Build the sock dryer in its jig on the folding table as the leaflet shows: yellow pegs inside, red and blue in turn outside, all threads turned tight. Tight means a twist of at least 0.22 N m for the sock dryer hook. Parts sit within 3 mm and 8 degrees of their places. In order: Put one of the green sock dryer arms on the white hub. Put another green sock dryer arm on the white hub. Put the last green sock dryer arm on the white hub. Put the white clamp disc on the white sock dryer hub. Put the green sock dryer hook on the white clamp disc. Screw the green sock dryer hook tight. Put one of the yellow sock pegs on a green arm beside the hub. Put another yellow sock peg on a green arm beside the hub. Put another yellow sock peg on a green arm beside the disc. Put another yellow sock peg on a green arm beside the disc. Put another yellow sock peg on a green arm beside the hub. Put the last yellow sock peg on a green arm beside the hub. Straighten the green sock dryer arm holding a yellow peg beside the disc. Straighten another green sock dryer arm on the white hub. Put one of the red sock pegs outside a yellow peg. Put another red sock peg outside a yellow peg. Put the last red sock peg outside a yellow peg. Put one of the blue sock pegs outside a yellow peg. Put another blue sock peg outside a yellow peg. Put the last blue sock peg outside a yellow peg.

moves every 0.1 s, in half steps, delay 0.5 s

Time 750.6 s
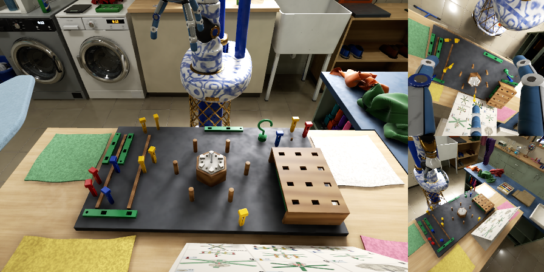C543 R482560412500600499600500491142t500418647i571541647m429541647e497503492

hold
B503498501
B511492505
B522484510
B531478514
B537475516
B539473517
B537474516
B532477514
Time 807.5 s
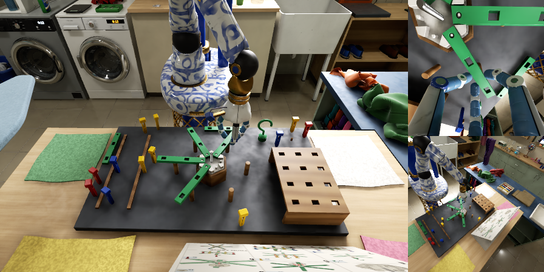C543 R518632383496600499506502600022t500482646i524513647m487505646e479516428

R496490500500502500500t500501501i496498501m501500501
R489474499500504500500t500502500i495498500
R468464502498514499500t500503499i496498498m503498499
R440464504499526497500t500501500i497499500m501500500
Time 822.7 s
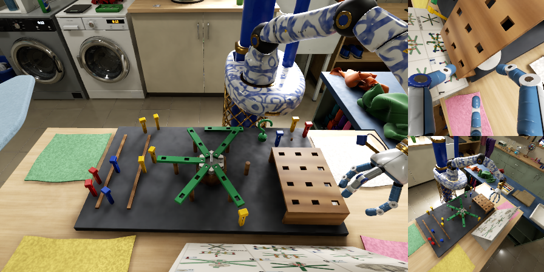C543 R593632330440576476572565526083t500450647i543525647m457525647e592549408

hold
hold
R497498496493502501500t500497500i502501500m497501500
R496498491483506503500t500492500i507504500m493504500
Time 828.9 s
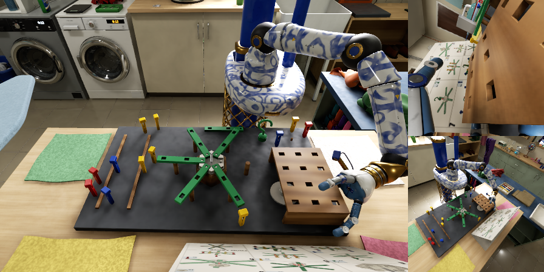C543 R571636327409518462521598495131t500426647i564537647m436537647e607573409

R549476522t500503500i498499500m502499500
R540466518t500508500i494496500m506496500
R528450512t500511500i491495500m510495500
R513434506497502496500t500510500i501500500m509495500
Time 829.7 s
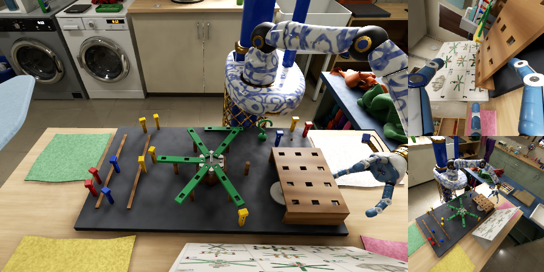C543 R592626335409518462521598496126t500429647i561536647m439535647e613570416

R468488511455508437500i499500500m501499500e453408530
R470496512459512435500t500502499i496498499m501499500
R469496513462514434500t500504500i494496499
R468496511462518434500i492495499
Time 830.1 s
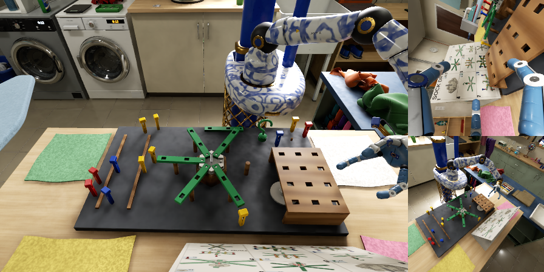C543 R592613336411524461531594488111t500440647i562536647m448530647e611556420

R466496510464520433500t500502500i496498500
R465498512470522431500t500499500i498499500m503499500
R467498513472524430500t500503500i495497501m507496500
R467498513474526431500t500499500i499499500m501500500
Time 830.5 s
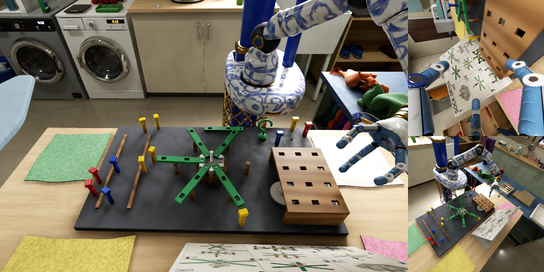C543 R586610338424546453565564458109t500438647i558534647m450529647e601536426

R468498511477528430500t500501500m498501500
R466498510479530429500
R468498511482530428500
R468500511487530428500
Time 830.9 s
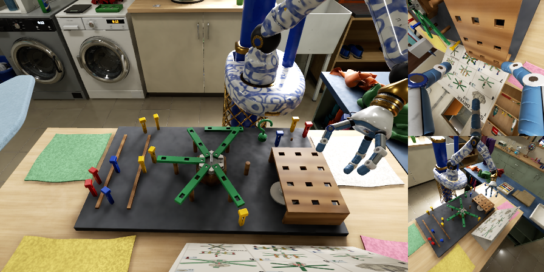C543 R580610340445565447577514437101t500441647i551530646m450529647e589522434

R468500511490530430500
R471500508496524442500
R479500507498520454500
R481502506497516461500
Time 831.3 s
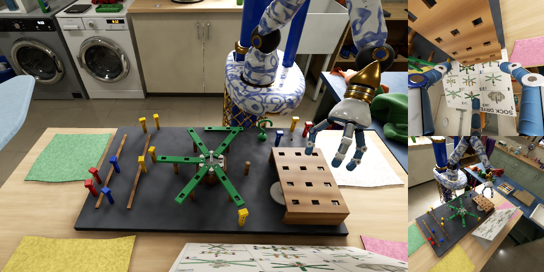C543 R574610341467575443561471426098t500442647i550528647m452528647e577513440

R484502505499516462500e431498499
R482500504501514462500e422502499
R485500504503514463500
R487500504503514463500
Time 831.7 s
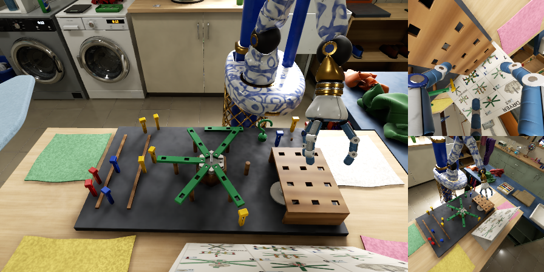C543 R568610344496580440517441421099t500442647i550529647m450529647e563509444

R487502504504514457500
R479502505506518447500
R473498504508522439500
R472498506510522431500
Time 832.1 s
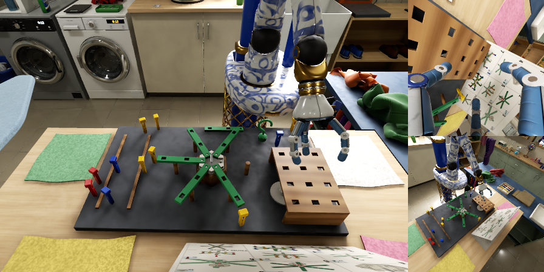C543 R564610345510578439490439421099t500442647i550529647m450529647e550508444

R471498508514522427500
R468500506517522426500e368594528
R470502507520520425500e389594525
R471508508524516425500e407594521
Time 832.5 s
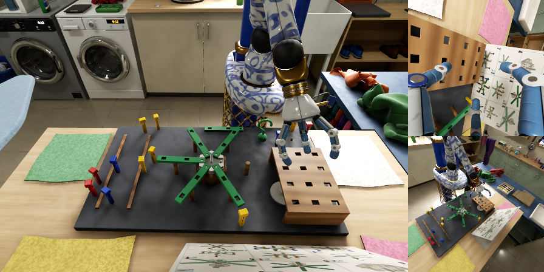C543 R561610346526575439462449422099t500442647i550529647m450529647e528512445

R471514508526514430500e420596516
R477538506523510440500e435600505
R481558506519506453500
R490560502512504472500
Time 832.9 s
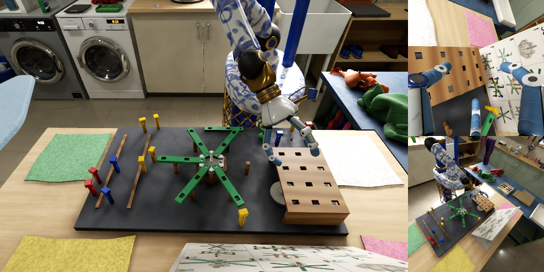C543 R555610348549562439431484429099t500442647i550529647m450529647e499527449

R497548501504502488500
R502528501502500496500
hold
R500500500
